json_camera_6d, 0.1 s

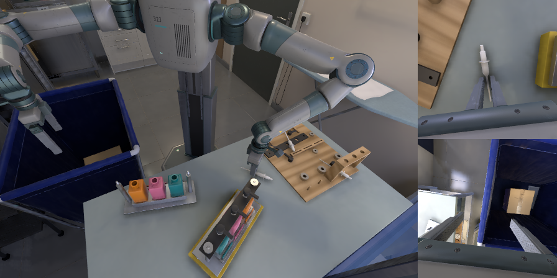R -603 -2 747, -1 67 74, -46 -66 59, 128. L 215 154 904, 4 69 72, -49 64 -59, 17. Base. Camera 789, 1 -67 -74
{"right": {"position": [-0.603, -0.002, 0.747], "rotation": [-0.886, 0.335, -0.319, -0.463, -0.662, 0.590], "gripper": 0.128}, "left": {"position": [0.215, 0.154, 0.904], "rotation": [0.869, 0.331, -0.368, -0.493, 0.640, -0.589], "gripper": 0.017}, "base": [0.000, 0.000, 0.000]}

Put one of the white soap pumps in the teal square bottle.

{"right": {"position": [-0.603, -0.002, 0.747], "rotation": [-0.886, 0.335, -0.319, -0.463, -0.662, 0.590], "gripper": 0.128}, "left": {"position": [0.217, 0.147, 0.895], "rotation": [0.869, 0.340, -0.358, -0.493, 0.640, -0.589], "gripper": 0.017}, "base": [0.000, 0.000, 0.000]}
